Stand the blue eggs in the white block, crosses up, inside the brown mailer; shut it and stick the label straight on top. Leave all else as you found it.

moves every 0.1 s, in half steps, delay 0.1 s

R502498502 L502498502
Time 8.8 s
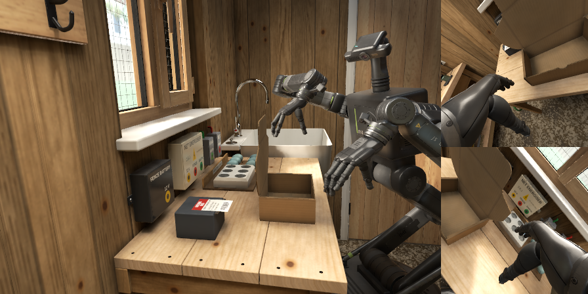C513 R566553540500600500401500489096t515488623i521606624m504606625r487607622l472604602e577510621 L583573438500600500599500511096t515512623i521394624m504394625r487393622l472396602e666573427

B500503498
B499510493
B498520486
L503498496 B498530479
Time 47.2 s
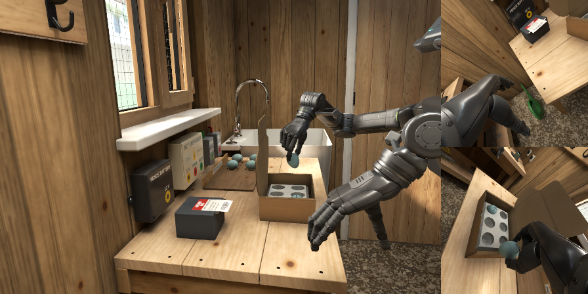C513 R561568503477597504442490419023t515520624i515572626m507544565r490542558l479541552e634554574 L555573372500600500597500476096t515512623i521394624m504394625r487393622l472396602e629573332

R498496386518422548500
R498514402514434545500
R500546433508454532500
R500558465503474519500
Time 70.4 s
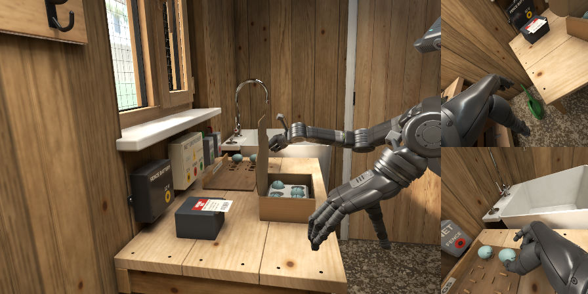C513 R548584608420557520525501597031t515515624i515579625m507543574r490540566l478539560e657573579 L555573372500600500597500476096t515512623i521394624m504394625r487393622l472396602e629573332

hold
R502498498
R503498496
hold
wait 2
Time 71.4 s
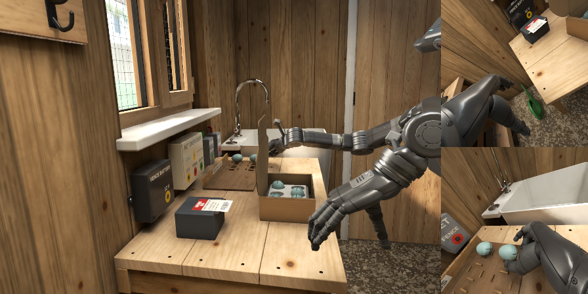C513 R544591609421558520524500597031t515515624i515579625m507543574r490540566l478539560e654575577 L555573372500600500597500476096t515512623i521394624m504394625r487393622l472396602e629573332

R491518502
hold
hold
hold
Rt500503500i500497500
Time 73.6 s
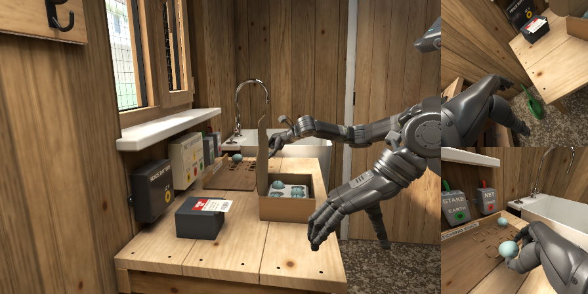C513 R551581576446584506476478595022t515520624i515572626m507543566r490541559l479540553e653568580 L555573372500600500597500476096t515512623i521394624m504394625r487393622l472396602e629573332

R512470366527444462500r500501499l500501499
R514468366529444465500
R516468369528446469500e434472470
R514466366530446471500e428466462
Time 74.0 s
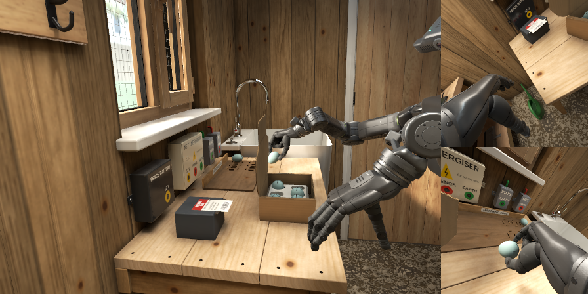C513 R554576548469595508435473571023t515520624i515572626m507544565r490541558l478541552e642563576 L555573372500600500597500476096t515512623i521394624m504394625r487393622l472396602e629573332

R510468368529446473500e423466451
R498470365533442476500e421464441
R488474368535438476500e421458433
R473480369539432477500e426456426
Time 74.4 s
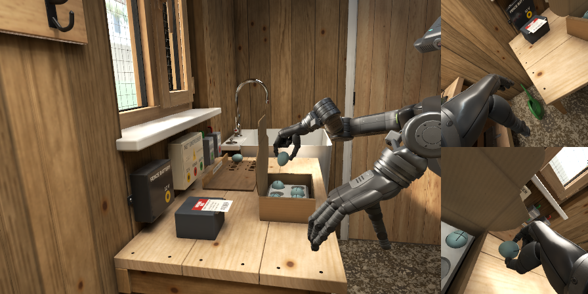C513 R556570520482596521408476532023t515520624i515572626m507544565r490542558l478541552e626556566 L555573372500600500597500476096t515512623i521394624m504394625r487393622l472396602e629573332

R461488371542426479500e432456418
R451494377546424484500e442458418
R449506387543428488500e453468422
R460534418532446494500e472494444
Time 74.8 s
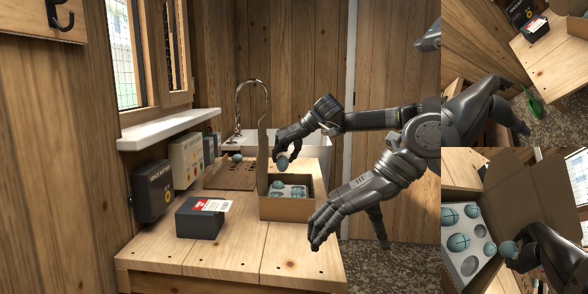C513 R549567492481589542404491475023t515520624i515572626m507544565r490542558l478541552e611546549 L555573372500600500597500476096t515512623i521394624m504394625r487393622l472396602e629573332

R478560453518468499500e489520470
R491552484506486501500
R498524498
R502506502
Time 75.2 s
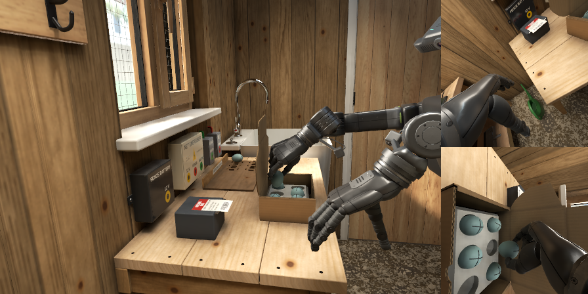C513 R542576480471582550414500449023t516520624i515572626m507544565r490542558l478541552e607547540 L555573372500600500597500476096t515512623i521394624m504394625r487393622l472396602e629573332

hold
R502498502500500500500
hold
R504502503
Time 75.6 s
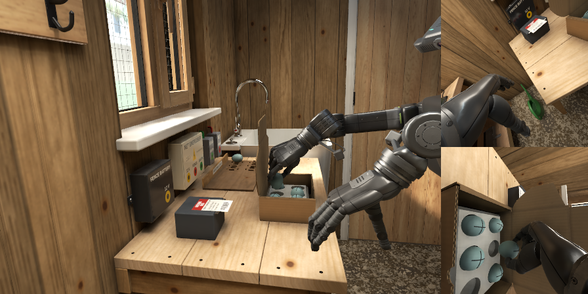C513 R542577480471582550414500449023t516520624i515572626m507544565r490542558l478541552e608548541 L555573372500600500597500476096t515512623i521394624m504394625r487393622l472396602e629573332

R506528503
R506552503
R506552503
R504536501
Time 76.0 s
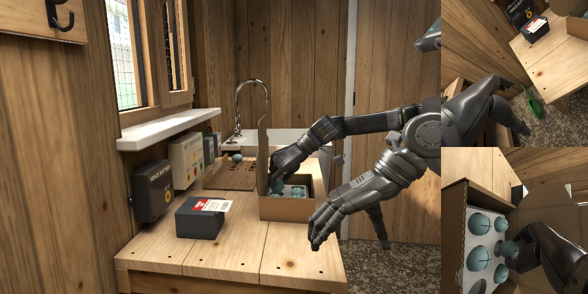C513 R543583480471582550414500449023t516520624i515572626m507544565r490542558l478541552e608552541 L555573372500600500597500476096t515512623i521394624m504394625r487393622l472396602e629573332

R502518500
R502504500
hold
hold
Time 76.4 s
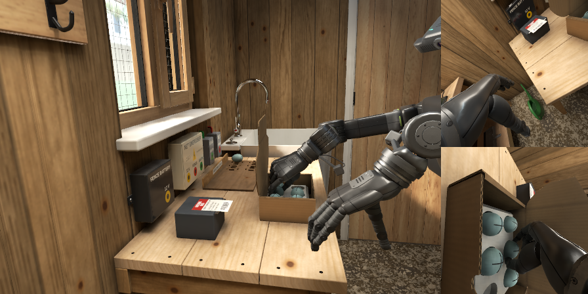C513 R543589480471582550414500449023t516520624i515572626m507544565r490542558l478541552e609555541 L555573372500600500597500476096t515512623i521394624m504394625r487393622l472396602e629573332

hold
hold
hold
R504498503
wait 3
R502498502t500504499i500496499
Rt500499500i500499500
R502500502i500501500
R504494503t500499500i500502500
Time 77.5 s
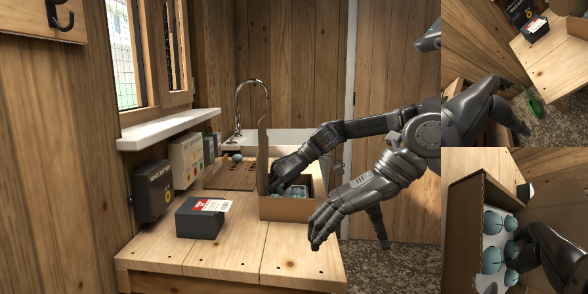C513 R543589481471582550414500449024t516520624i515572626m507544565r490542558l478541552e609555542 L555573372500600500597500476096t515512623i521394624m504394625r487393622l472396602e629573332

R507456507498504500500t500498500i500503500
R511418520491512502500t500497500i500504500e498460512
R530422558476536508500t500496500i500505500m500499505r500498503l500500502e513474539
R549452596463560512500m500499507r500497504l500498505e535506565
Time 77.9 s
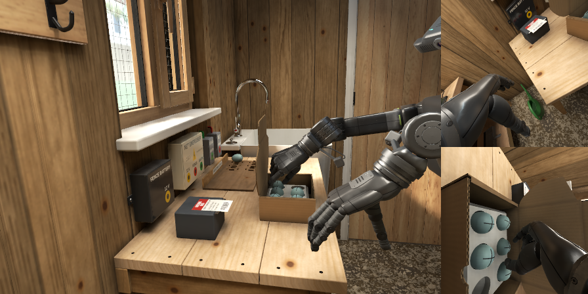C513 R544581482472583549412498452027t515517624i515576626m507544565r490542558l478541552e609551543 L555573372500600500597500476096t515512623i521394624m504394625r487393622l472396602e629573332

R560476619457570514500m500499507r500499506e549528576
R557482624454574520500m499500504l500500503e559532576
R544496626455572524500m499500503r500501503l500500502e568538571
R525508629458570527500e573540566
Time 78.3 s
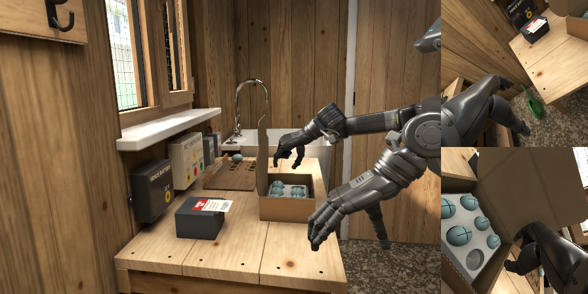C513 R555574504482593532402480501031t515515624i515579626m506543572r490540564l478540557e619555559 L555573372500600500597500476096t515512623i521394624m504394625r487393622l472396602e629573332

R502516633465562526500r500500502e571536556
R482516631469554525500l501500501e567528547
R470512629471548525500i500499500e558520537
R467510626475546528500e550516529
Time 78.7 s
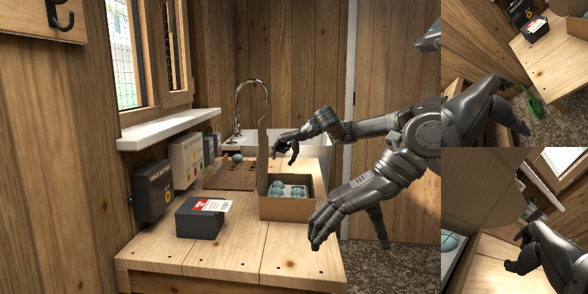C513 R555576531474596515419470550031t515515624i515579626m506543574r490540566l478540559e634562571 L555573372500600500597500476096t515512623i521394624m504394625r487393622l472396602e629573332

R465510626476544530500l500499501e543516522
R465510624476544530500e534514514
R465510626476542530500
R463510623478540533500
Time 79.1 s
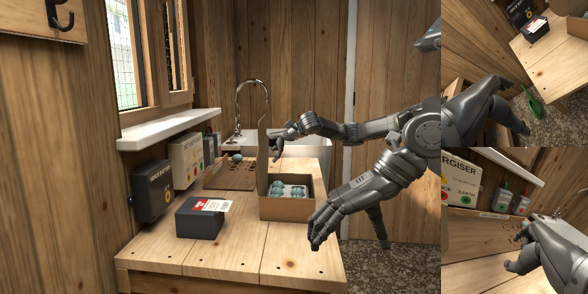C513 R546579557459591508447469579031t515515624i515579626m506543574r490540566l479539560e643565577 L555573372500600500597500476096t515512623i521394624m504394625r487393622l472396602e629573332

R464510621479540535500
R462510621479540537500e499514494
R462510621479538537500e490510490
R462510621481538539500e481512484
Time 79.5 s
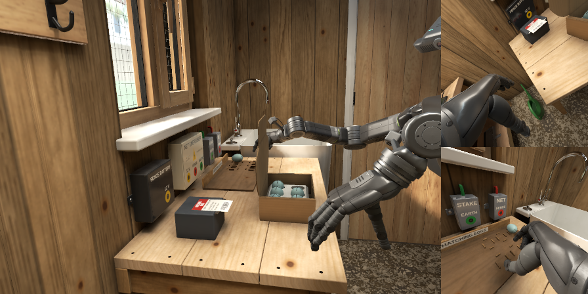C513 R537581584440580508480475595031t515515624i515579626m506543574r490540566l479539560e646569576 L555573372500600500597500476096t515512623i521394624m504394625r487393622l472396602e629573332

R462512617483536540500e470512476
R463512611483534538500e460506472
R474506575489522526500e467500478
R488500532495512515500
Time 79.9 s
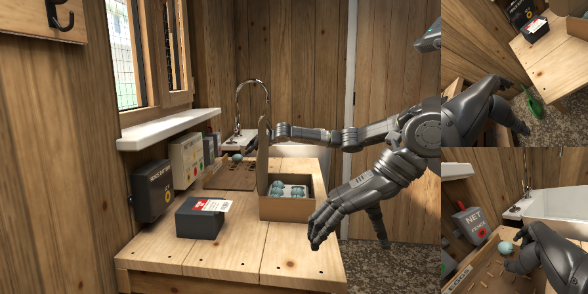C513 R528583610424562516511488599031t515515624i515579626m506543574r490540566l479539560e640570572 L555573372500600500597500476096t515512623i521394624m504394625r487393622l472396602e629573332

R497496508
hold
hold
hold
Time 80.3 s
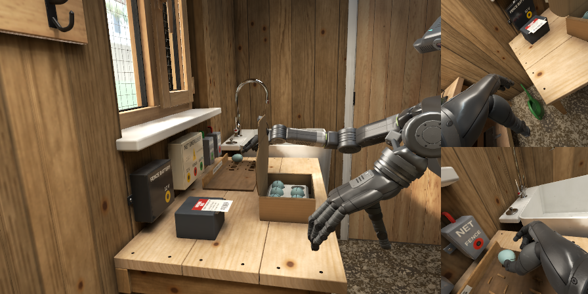C513 R526584614420558519517491598031t515515624i515579626m506543574r490540566l479539560e638570571 L555573372500600500597500476096t515512623i521394624m504394625r487393622l472396602e629573332

hold
R502496498
R500496498
hold
hold
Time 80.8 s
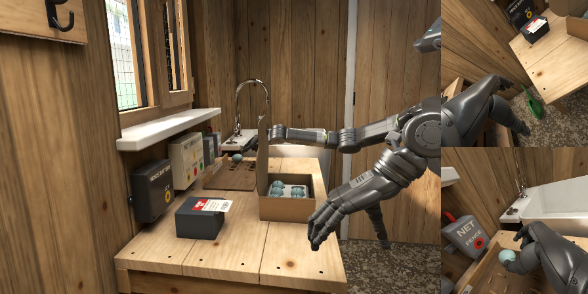C513 R526584614420558519517491598031t515515624i515579626m506543574r490540566l479539560e638570570 L555573372500600500597500476096t515512623i521394624m504394625r487393622l472396602e629573332

R502498498
hold
R500502500
R489526504500496498500
R477548506498494498500
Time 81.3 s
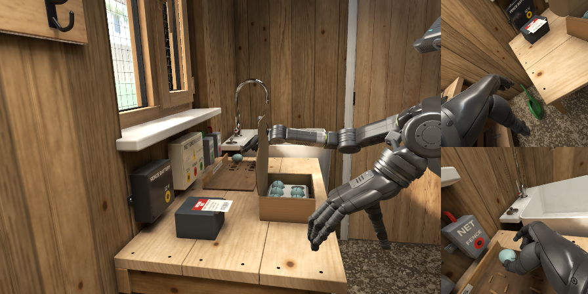C513 R526584614420558519517491598031t515515624i515579626m506543574r490540566l479539560e637570570 L555573372500600500597500476096t515512623i521394624m504394625r487393622l472396602e629573332

R475550506498496498500
R483536505500498498500
R493518503
hold
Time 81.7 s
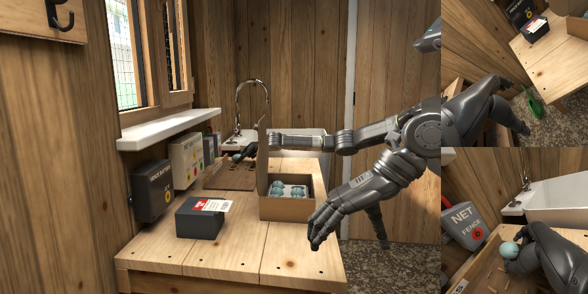C513 R521594615421559516513491599031t515515624i515579626m506543574r490540566l479539560e633571566 L555573372500600500597500476096t515512623i521394624m504394625r487393622l472396602e629573332

hold
hold
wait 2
R502498502
hold
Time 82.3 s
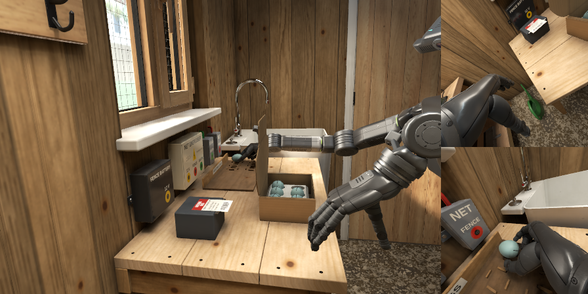C513 R521594615421559516513491599031t515515624i515579626m506543574r490540566l479539560e632571565 L555573372500600500597500476096t515512623i521394624m504394625r487393622l472396602e629573332

hold
hold
Rt500505500i500494500
hold
Rt500505500i500494500
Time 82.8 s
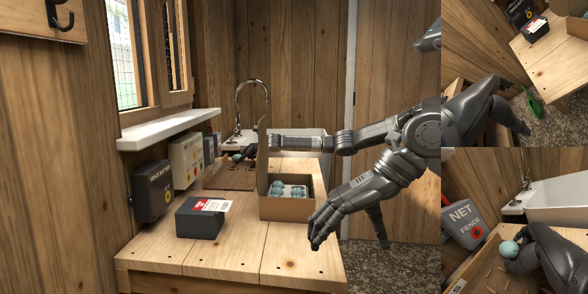C513 R521594615421559516513491599027t515517624i515576626m506543574r490540566l479539560e632571565 L555573372500600500597500476096t515512623i521394624m504394625r487393622l472396602e629573332

Rt500504500i500494500
Ri500494500
Rt500502500i501496499l500500499
Rt500506499i501493498m500500498r500500498l501501498
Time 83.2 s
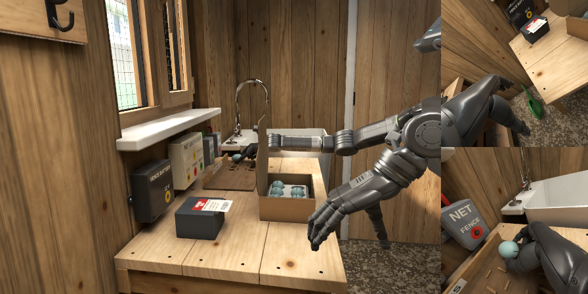C513 R521594615421559516513491599023t515519624i515572626m506543574r490540566l479539560e632571565 L555573372500600500597500476096t515512623i521394624m504394625r487393622l472396602e629573332

Rt500507499m501500497r500500497l501500497
R511484496500498500500t500509499i500493499m501500497r500500497l501500497
R524460490500498498500m500500497r500500497
R536446468506488487500t501508499m500500497r500500497l500500498e542490538
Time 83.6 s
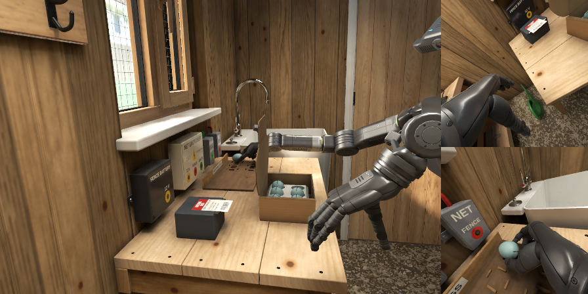C513 R522593615421560515512491599022t515520624i515571625m507543571r490540563l479539557e633572566 L555573372500600500597500476096t515512623i521394624m504394625r487393622l472396602e629573332

R542450426514472470500i501492499m500500497r500500497l500500498e549484544
R544466394520458457500e546482539
R540476381523450451500m500500497r500501498l500501498e535478531
R541476377525446452500e522474524
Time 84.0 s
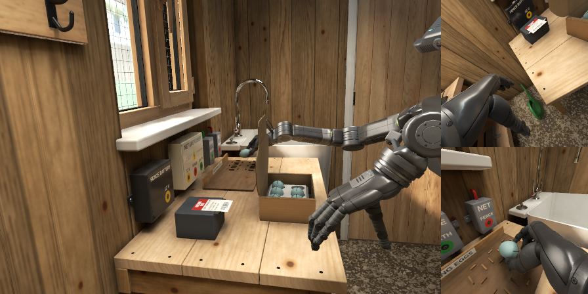C513 R531584598434575507488480597022t515520624i515571626m507543568r490540560l479539554e643569574 L555573372500600500597500476096t515512623i521394624m504394625r487393622l472396602e629573332

R543474378527442452500e516470521
R547474378529438454500i501492498m500501499r500501499l500501499e511466518
R551472379532434457500
R553470379534432459500
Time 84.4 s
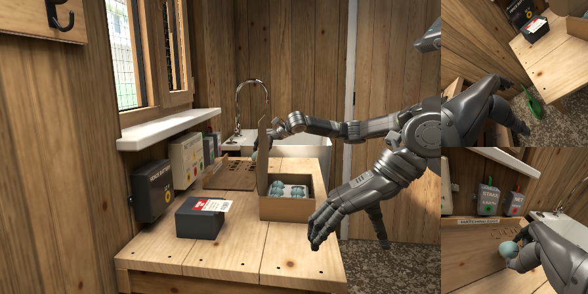C513 R541580572461592503442473576022t515520625i515571626m507544565r490541559l478541553e647563579 L555573372500600500597500476096t515512623i521394624m504394625r487393622l472396602e629573332

R553470379535430462500r499501499
R551470377537428466500
R545472374538424468500e469466492
R538474371540424473500e458464486
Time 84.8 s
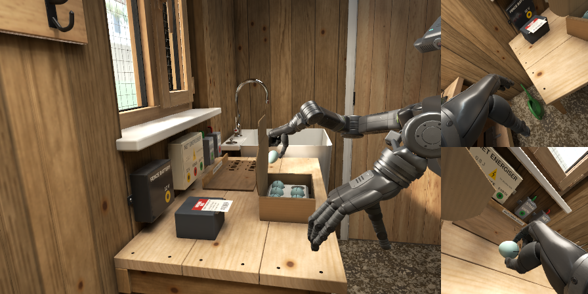C513 R553574547481597515407478530022t515520625i515571625m507544565r490542558l478541552e645557580 L555573372500600500597500476096t515512623i521394624m504394625r487393622l472396602e629573332

R533474366538422479500
R528478367538420482500
R524478366539420489500
R520482365538422493500
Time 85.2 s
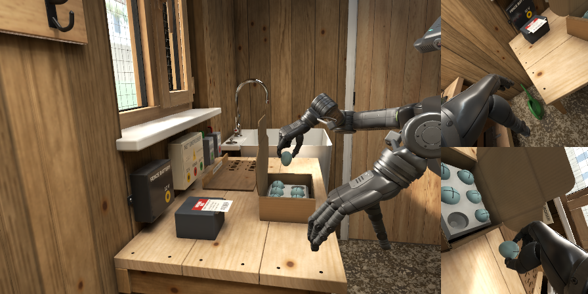C513 R560570520482592533405492469022t515520625i515571625m507544565r490542558l478541552e635551575 L555573372500600500597500476096t515512623i521394624m504394625r487393622l472396602e629573332

R520486369537422497500
R517508393531434499500
R513544431520456504500e477510471
R508554467510478502500
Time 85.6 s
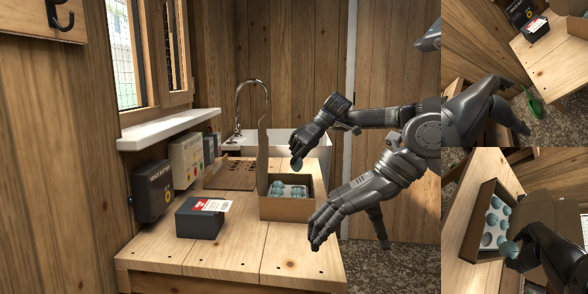C513 R563570494463583542433508426022t516520625i515571625m507544565r490542558l478541552e622547564 L555573371500600500597500476096t515512623i521394624m504394625r487393622l472396602e629573332

R504536489
R502512498
hold
R502498502
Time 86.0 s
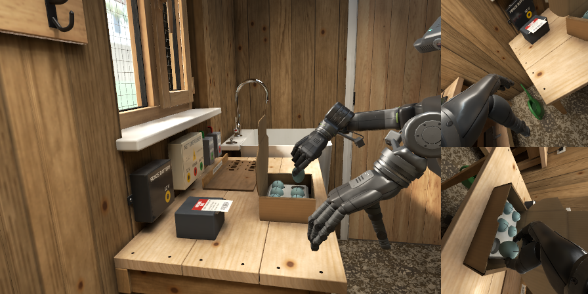C513 R563577492460582542437509423022t516520625i515571625m507544565r490542558l478541552e621550563 L555573372500600500597500476096t515512623i521394624m504394625r487393622l472396602e629573332

hold
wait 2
R504528503
R504556501
R504556501
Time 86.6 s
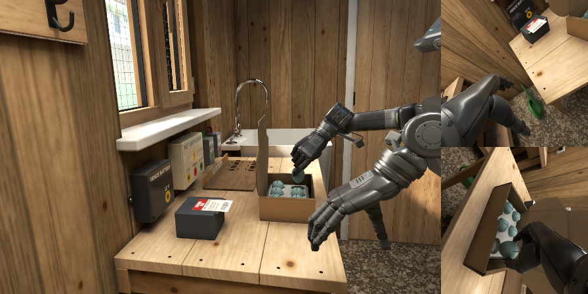C513 R563579492460582542437509423022t516520625i515571625m507544565r490542558l478541552e622551563 L555573372500600500597500476096t515512623i521394624m504394625r487393622l472396602e629573332

R502536500
R502516500
R502504500
hold
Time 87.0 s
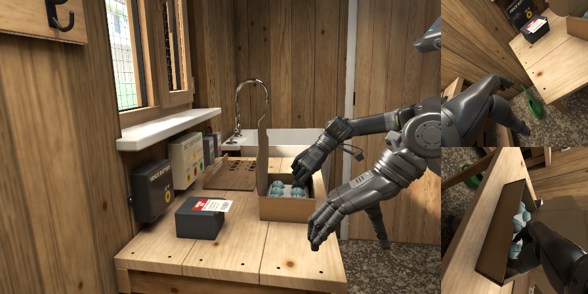C513 R563588492461582542437509423022t516520625i515571625m507544565r490542558l478541552e623557563 L555573372500600500597500476096t515512623i521394624m504394625r487393622l472396602e629573332

hold
R502498502t500504499i500496499 L490494541494522497500t500495501i500505501m500506500r500506500l500504502
R502500502t500501500i500499500 L481490580489546494500t500489501i500511501m500511500r500511500l500508504e447448500
Rt500499500i500501500 L479488594489556496500t500489501i500512501m500512500r500512500l500507504e430460518
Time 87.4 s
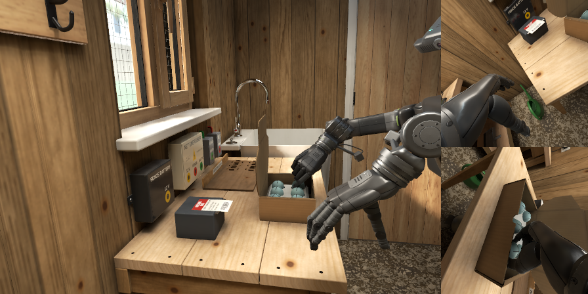C513 R563588492460582542437509423023t516520624i515571625m507544565r490542558l478541552e623557563 L554573375501600498595498470096t515511623i521396625m504395625r487395622l472397603e627571332

R502494502t500498500i500502500 L481488594490556498500t500488500i500512500m500512500r500512500l500505502e421490541
R500454500498502500500t500498500i500502500 L483488594492558501500t500488500i500511500m500512500r500512500l501506503e419508556
R496408497494508499500t500497500i500504500 L487486595494558501500t500488500i500511500m500512500r500512500l501508503
R483380493481526494500t500497500i500505500m500499504r500499504l500500502 L493486594495558503500t500488500i500511500m500512500r500512500l500512502
